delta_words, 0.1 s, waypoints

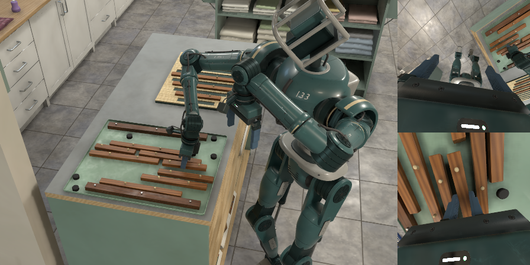R -75 1257 1357, -19 98 3, 19 0 98, 25. L 115 850 1043, 0 100 0, -50 0 87, 110. Base. Camera 1297, -1 63 78, 100 1 0

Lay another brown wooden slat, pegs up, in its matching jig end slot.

R right 1 up 17 away 10 tipaway 0 close 25 L right 0 B500500500
